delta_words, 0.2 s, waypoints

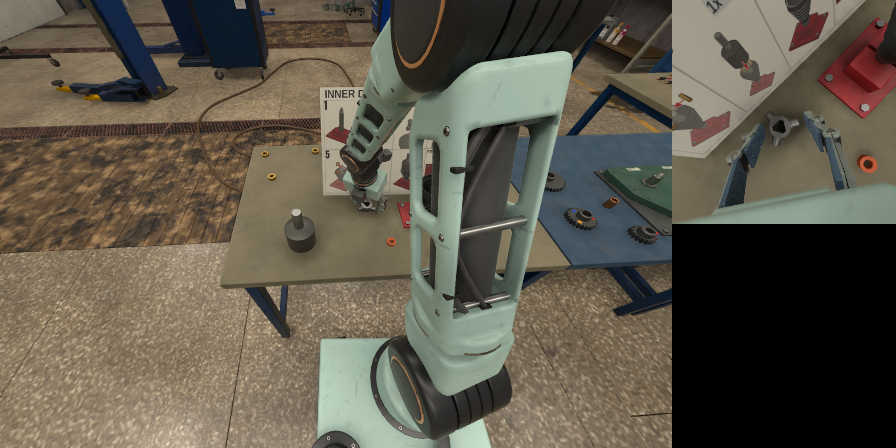R 103 557 508, 19 92 34, 88 0 -48, 69. Base. Head 0 53. Camera 589, 0 79 61, 100 0 0

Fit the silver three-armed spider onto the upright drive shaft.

R down 8 near 1
